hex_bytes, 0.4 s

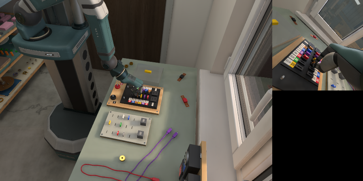R 2 780 699, 10 99 -6, 95 -11 -31, 0, tips 15 42 123, 16 54 126, 6 45 63. Base. Camera 1533, 0 73 68, 100 1 0

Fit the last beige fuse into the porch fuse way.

7FF8067F8800800800FFF7F97D88217FE81780C800800800800800800
